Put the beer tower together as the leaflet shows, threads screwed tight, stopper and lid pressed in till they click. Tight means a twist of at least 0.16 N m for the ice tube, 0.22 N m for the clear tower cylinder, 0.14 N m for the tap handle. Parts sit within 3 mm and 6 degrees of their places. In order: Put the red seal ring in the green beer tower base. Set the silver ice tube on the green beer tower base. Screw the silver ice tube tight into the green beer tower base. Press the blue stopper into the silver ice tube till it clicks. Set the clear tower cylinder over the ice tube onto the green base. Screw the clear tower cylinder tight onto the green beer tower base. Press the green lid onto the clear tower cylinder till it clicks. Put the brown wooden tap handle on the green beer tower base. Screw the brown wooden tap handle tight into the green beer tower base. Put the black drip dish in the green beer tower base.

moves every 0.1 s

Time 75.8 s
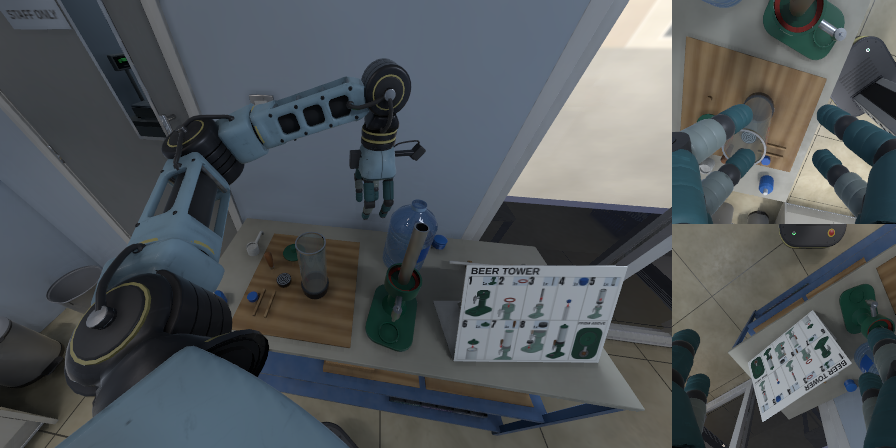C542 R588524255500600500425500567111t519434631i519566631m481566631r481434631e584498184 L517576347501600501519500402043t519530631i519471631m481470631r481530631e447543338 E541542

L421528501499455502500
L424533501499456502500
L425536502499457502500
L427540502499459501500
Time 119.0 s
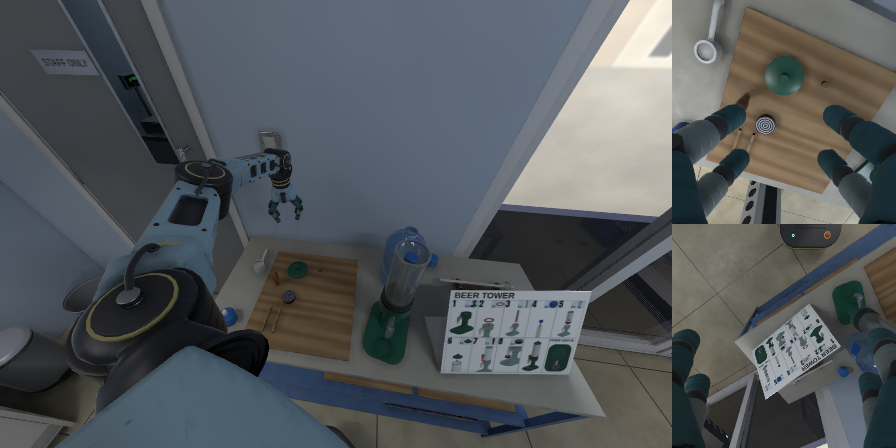C542 R588524255500600500425500567111t519434631i519566631m481566631r481434631e584498184 L456636409500600500598500521052t519534631i519466631m481466631r481534631e440560337 E541542

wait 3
L501498498
hold
hold
R500501498 L501500498
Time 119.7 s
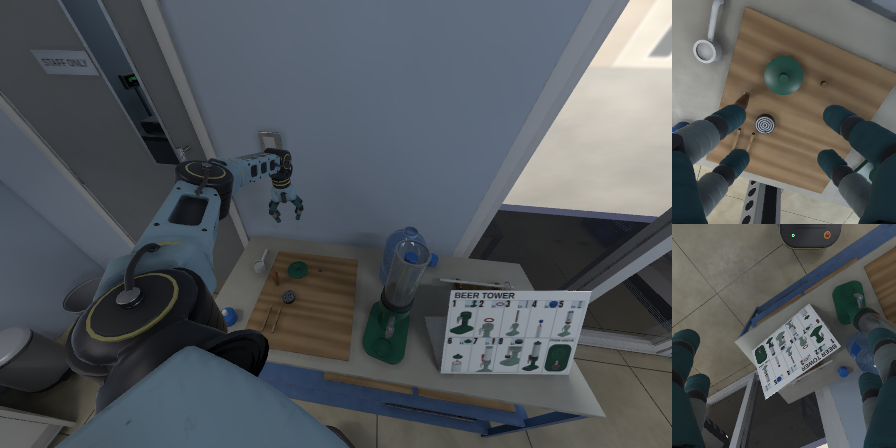C542 R588524255500600500425500567111t519434631i519566631m481566631r481434631e584498184 L457636409500600500598500521052t519534631i519466631m481466631r481534631e440560337 E541542

R500504498e500505502 L500503497e501505500
R500510498e500510502 L500508497e501510500
R500516498e500517502 L500514498e501517500
R500521498e500522502 L500520498e502522501
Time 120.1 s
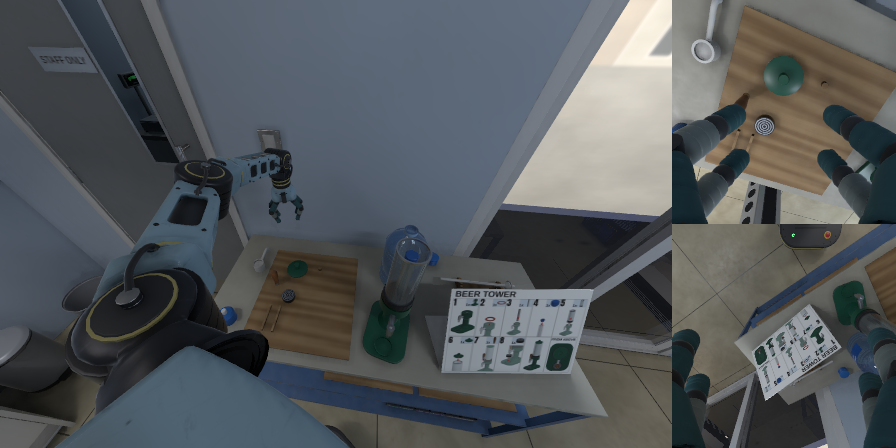C542 R588525255500600500425500567111t519434631i519566631m481566631r481434631e584499184 L457636409500600500598500521052t519534631i519466631m481466631r481534631e440561337 E541542

R500526498e501526501 L500526498e502527501
R501531498e501528500 L500531498e503530501
R500533497e501528499 L500532498e504531501
R500531497e501528500 L500529498e503529501
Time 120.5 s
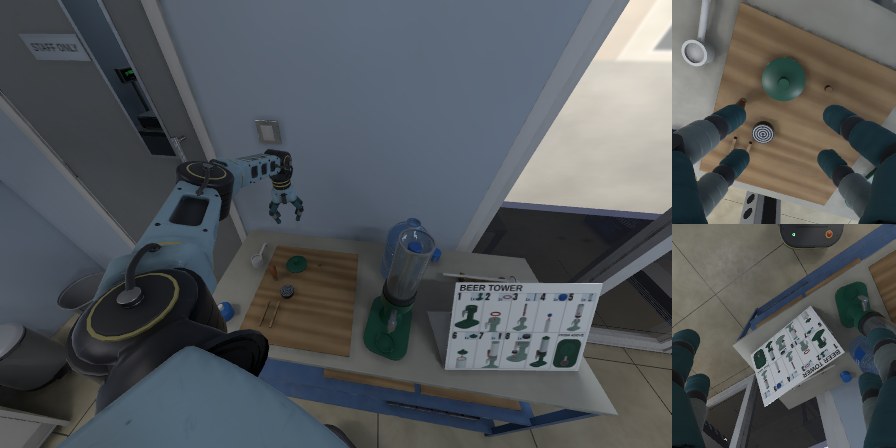C542 R588525255500600500425500567111t519434631i519566631m481566631r481434631e584499183 L457637409500600500598500521052t519534631i519466631m481466631r481534631e440562337 E541542

R500528497e501527501 L500526498e502528501
R500527498e501527502 L500525498e502528500
R500527498e500526502 L500526498e502528501
R500526498e500526502 L500525498e502527501
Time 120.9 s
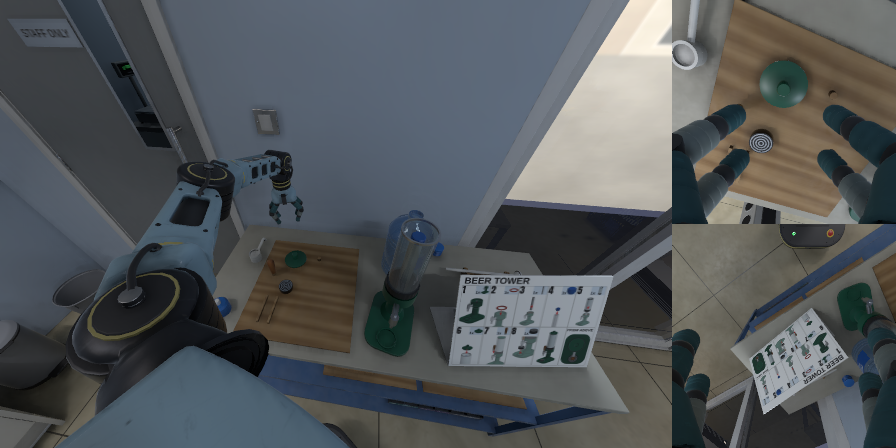C542 R588526255500600500425500567111t519434631i519566631m481566631r481434631e585498183 L457637409500600500598500521052t519534631i519466631m481466631r481534631e440561337 E541542

R500526498e500526501 L500526498e502527501
R500525498e500526502 L500525498e502526500
R500526498e500526501 L500526498e502527501
R500525498e500526502 L500524498e502527500
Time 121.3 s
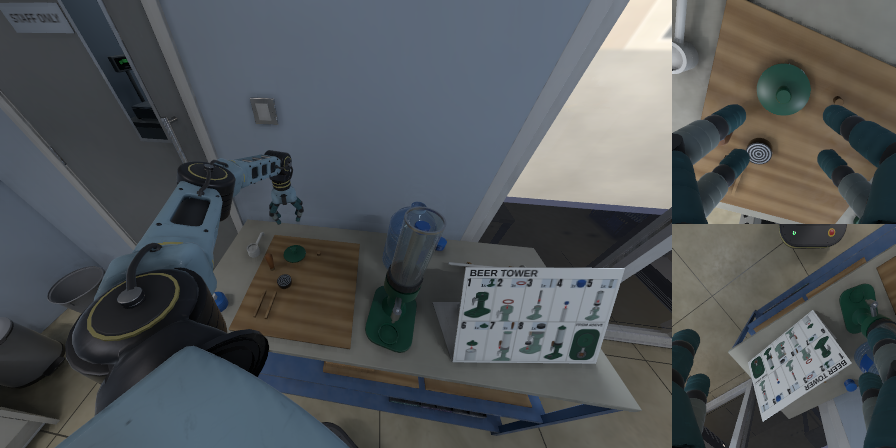C542 R588526255500600500425500567111t519434631i519566631m481566631r481434631e585498183 L457638409500600500598500521052t519534631i519466631m481466631r481534631e440561337 E541542

R500525498e500526502 L500523498e501526500
R500525498e500526502 L500524498e501527500
R500526498e500526501 L500525498e502527501
R500526498e500526501 L500525498e502527501
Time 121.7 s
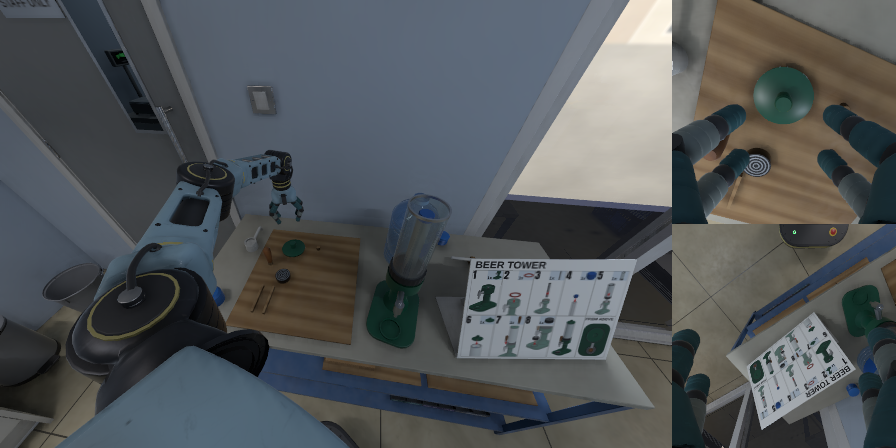C542 R588526255500600500425500567111t519434631i519566631m481566631r481434631e584498183 L457637409500600500598500521052t519534631i519466631m481466631r481534631e440561337 E541542

R500526498e500526501 L500524499e502526501
R501526498e500526501 L501524499e502527501
R501525498e500526501 L500525499e502527500
R500525498e500526501 L500525498e501527500
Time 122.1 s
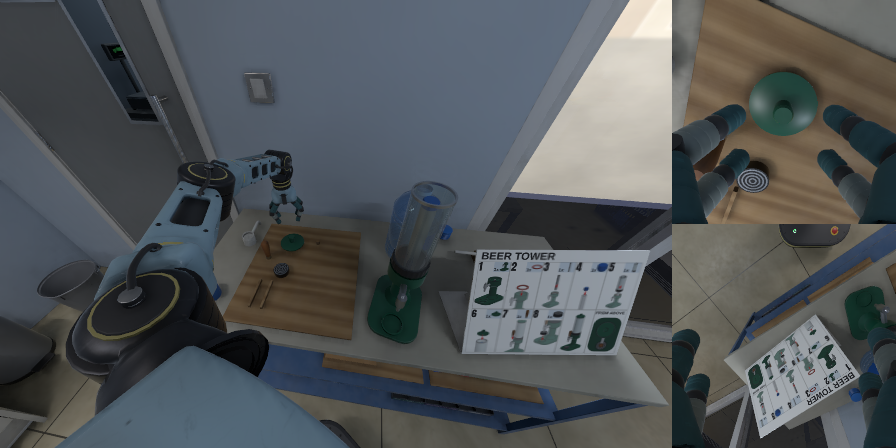C542 R588526255500600500425500567111t519434631i519566631m481566631r481434631e584498183 L457637409500600500598500521052t519534631i519466631m481466631r481534631e440561337 E541542

R500525498e501526501 L500525498e501526500
R500525498e500526501 L500523498e501525500
R500522498e500526502 L500520498e500524500
R500517498e499523503 L500516498e499521500
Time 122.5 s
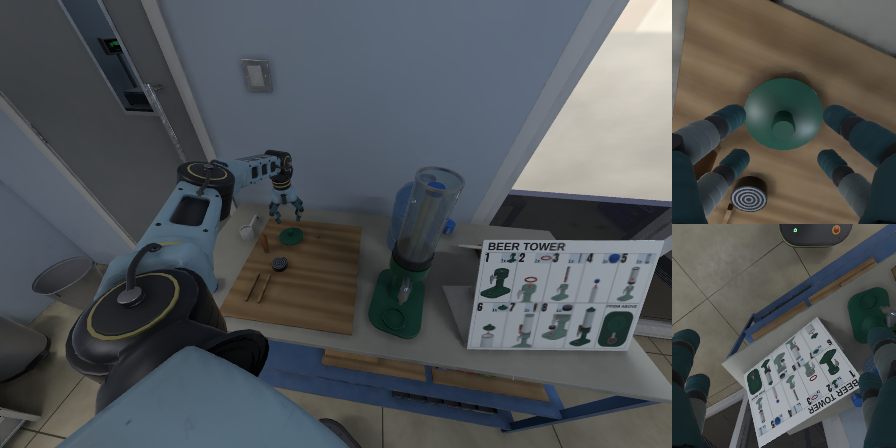C542 R588526255500600500425500567111t519434631i519566631m481566631r481434631e584498183 L457637409500600500598500521052t519534631i519466631m481466631r481534631e440561337 E541542

R500511498e499515503 L500510498e500515500
hold
hold
hold
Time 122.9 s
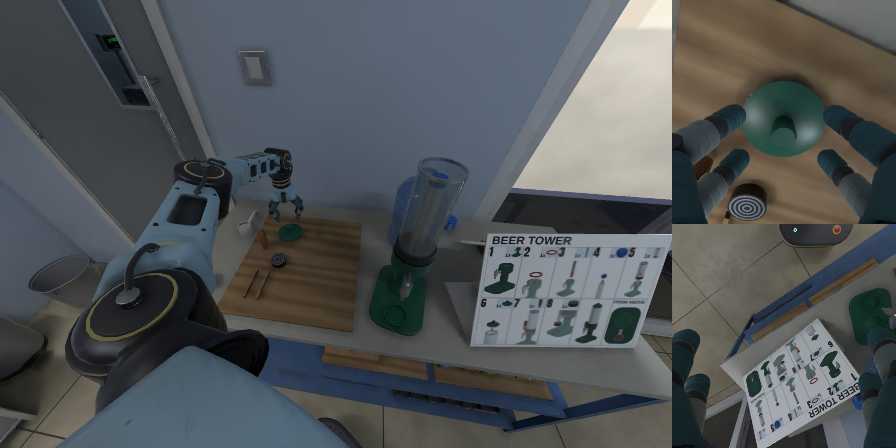C542 R588524255500600500425500567111t519434631i519566631m481566631r481434631e584498184 L457636409500600500598500521052t519534631i519466631m481466631r481534631e439560337 E541542

L500509498t500497500i500503500m500503500r500497500
L501519498t500495500i500505500m500505500r500495500
L500526498
L500526498t500495500i500505500m500505500r500495500
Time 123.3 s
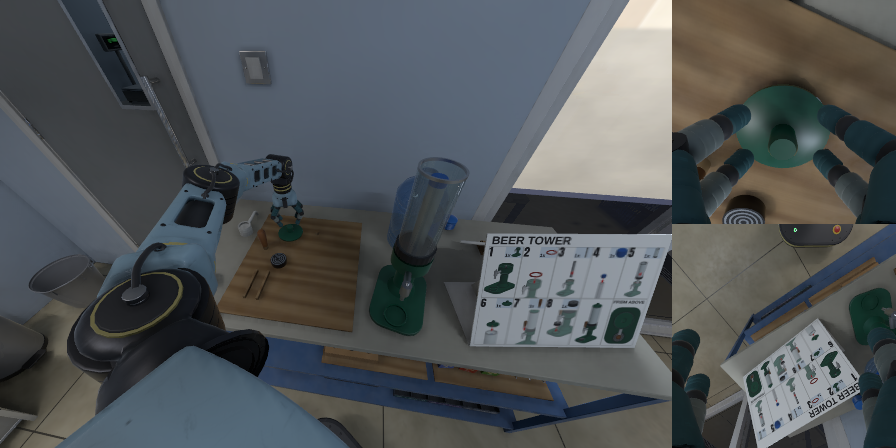C542 R588525255500600500425500567111t519434631i519566631m481566631r481434631e584498184 L457642409500600500598500521044t519530631i519470631m481470631r481530631e442563337 E541542

L500521498t500495500i500504500m500505500r500495500
L500515498t500490500i500510500m500510500r500490500
L500508498t500489500i500511500m500511500r500488500
L500503499500499500500t500490500i500511500m500511500r500489500
